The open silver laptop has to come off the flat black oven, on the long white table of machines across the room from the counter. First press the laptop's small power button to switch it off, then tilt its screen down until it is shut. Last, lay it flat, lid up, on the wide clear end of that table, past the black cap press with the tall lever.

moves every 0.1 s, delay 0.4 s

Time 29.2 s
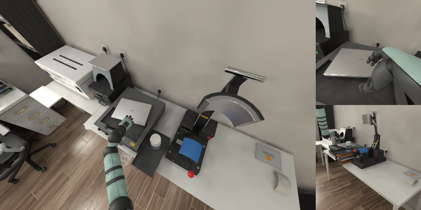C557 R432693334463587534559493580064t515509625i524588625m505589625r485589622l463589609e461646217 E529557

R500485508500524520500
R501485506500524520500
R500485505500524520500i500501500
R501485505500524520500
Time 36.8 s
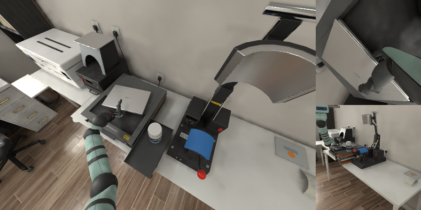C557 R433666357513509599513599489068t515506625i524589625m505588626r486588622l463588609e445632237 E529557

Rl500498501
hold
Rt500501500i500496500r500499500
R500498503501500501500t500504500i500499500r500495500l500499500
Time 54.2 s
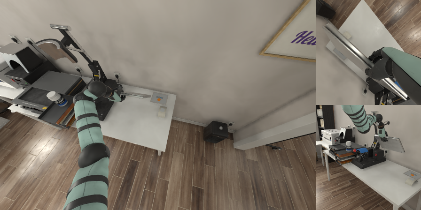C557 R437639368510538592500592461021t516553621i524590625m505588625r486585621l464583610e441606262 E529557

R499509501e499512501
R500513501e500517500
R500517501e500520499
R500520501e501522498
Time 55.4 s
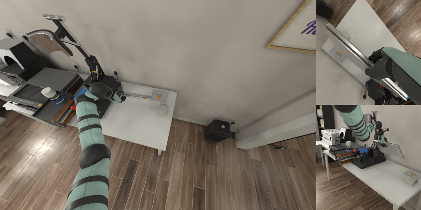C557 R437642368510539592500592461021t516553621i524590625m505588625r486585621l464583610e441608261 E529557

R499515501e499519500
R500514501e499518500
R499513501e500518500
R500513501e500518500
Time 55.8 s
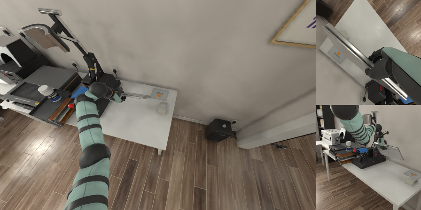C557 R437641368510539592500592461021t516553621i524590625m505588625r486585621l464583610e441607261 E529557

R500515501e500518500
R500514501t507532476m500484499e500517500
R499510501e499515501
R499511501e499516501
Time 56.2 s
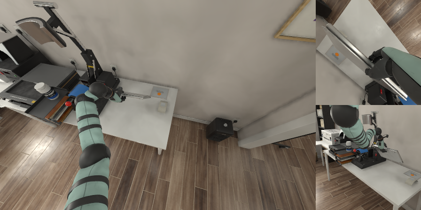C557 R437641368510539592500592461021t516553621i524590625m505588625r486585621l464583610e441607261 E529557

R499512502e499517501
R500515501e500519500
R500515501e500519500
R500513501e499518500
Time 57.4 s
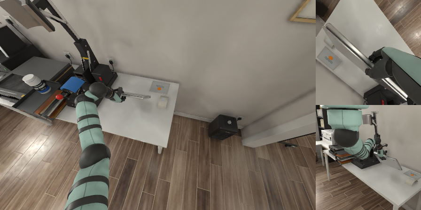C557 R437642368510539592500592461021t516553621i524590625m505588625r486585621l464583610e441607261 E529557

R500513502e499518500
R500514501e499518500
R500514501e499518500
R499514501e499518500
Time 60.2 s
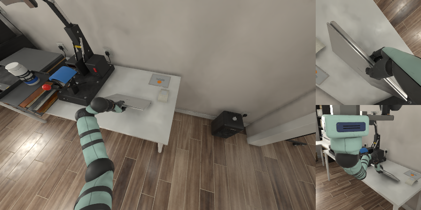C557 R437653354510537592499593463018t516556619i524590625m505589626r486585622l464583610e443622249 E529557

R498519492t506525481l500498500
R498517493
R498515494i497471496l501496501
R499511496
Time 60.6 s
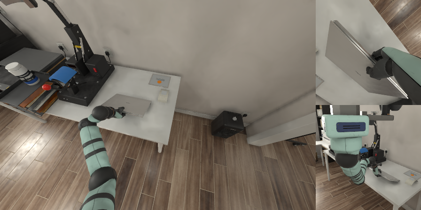C557 R436662348510537593500593463015t517559618i524589626m505588626r486586621l464584610e445629242 E529557

R499507497t506525481l501494501
Ri497474497r501492499l501495501
hold
hold
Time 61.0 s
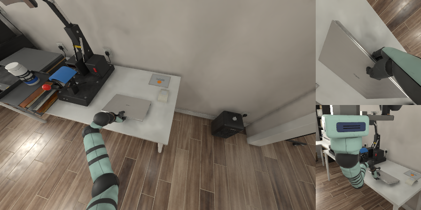C557 R435670345510535593501593464014t516558618i524587626m505586626r486585621l464586609e447633237 E529557

R500501501495500502500t503514492i498487500m500493499r500496500l501497501
Rt499500500i500499500m500499500r500500501l500499500
R500500503t500500499i500501500m500501500r500501500l500499500
R500501504497500502500t500500499i500501500l500501500
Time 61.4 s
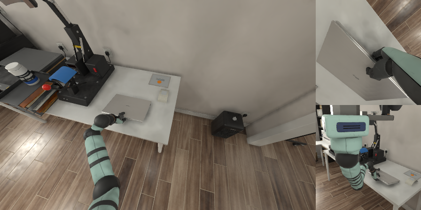C557 R435672344510534593501594465014t516557618i524586625m505585626r486585621l464585609e447634235 E529557

R501500505497500502500m500501500r500501499l500499501
R501500506497500502500t500500499i500499501m500502500r500502500
R501500505497500502500t500495501i500502501m500505500r500505500l499502500
R501501505497500502500t499480503i501506500m500508499r499508500l499503499
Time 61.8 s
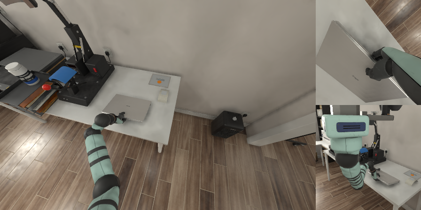C557 R435673344510537592500593463018t516554619i524588625m505586626r486585622l464587609e447634236 E529557

R501501504497500502500t500465505i501509500m500510500r499510500l499506497
R501500504497500501500t499467504i501507500m500510500r499509500l498507497
R500499504t500472502i501507498m500510500r499510500l498508496
Rt500479501i500502499m500508499r499509500
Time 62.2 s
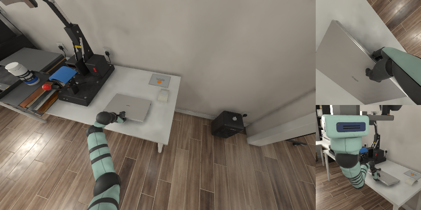C557 R435674346509540591498591460024t516552619i525593625m505589626r486588621l463591608e448633238 E529557

R499499500t500482500i500500499
R498500496t500485500i500497501r500502500
R497501491t500488499i499494502
R497500488t500490498i499492503
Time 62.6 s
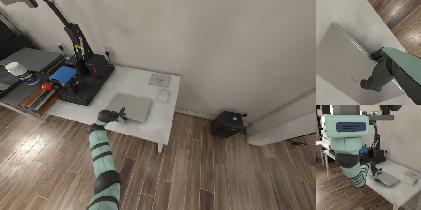C557 R435675347509543590496590457075t515515624i526608623m505601626r484601621l461600604e449632240 E529557

R496500486i499490503
R496499486i499488504
R496500485i499490503
R496501484i500502500
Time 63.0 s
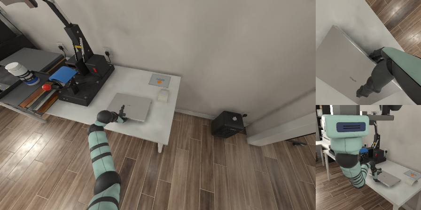C557 R435675345509543590496590457096t515494624i526609622m505606625r484607621l461600604e448632238 E529557

R496497483501499500500i501507498
R497491484504498500500i501508498
R498483483507495500500
R498475483511493500500
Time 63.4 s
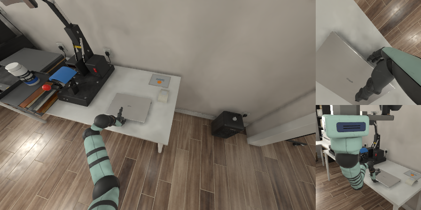C557 R433675338508543590496590457096t515488623i525597626m505607625r484606621l461600604e447635234 E529557

R498470483513492501500
R498469483514491501500
R498469484514491500500
R498471485513492500500
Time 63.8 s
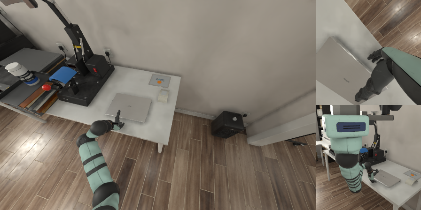C557 R431670331504538592498592462096t515488623i526605624m505607625r484606621l461600604e448638228 E529557

R498478489510494500500
R499486493506496500500
R499492497503498500500
hold
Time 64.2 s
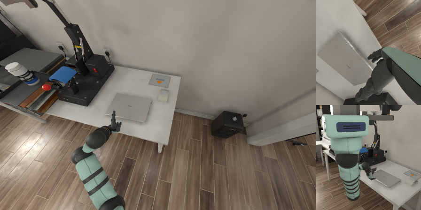C557 R430656324491519598501598481096t515488623i526605624m505607625r484606621l461601604e454644216 E529557

hold
hold
hold
hold
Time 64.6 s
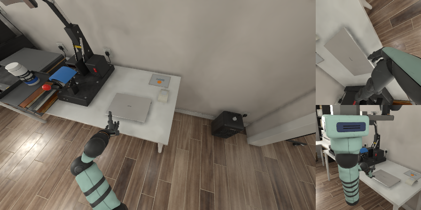C557 R429649320485510598501600491096t515488623i526605624m505607625r484606621l461601604e457647211 E529557

R501501499
R501502498
hold
hold
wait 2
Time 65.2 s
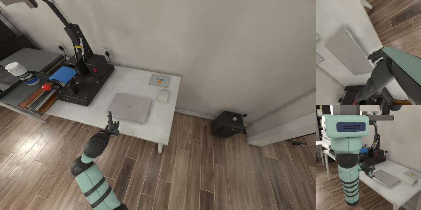C557 R429649320485509598501600491096t515488623i526605624m505607625r484606621l461601604e457647210 E529557

hold
hold
hold
hold
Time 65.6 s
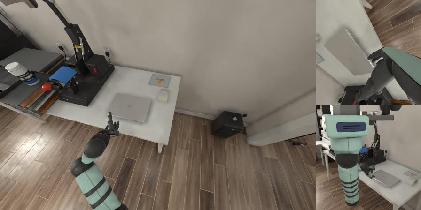C557 R429649320485509598501600491096t515488623i526605624m505607625r484606621l461601604e458647210 E529557

hold
hold
hold
hold
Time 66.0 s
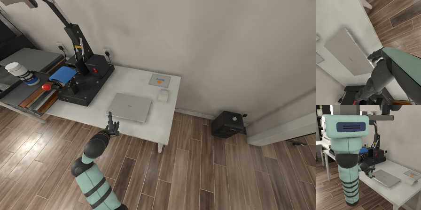C557 R429649320485509598501600491096t515488623i526605624m505607625r484606621l461601604e458647210 E529557

hold
hold
hold
hold
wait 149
done
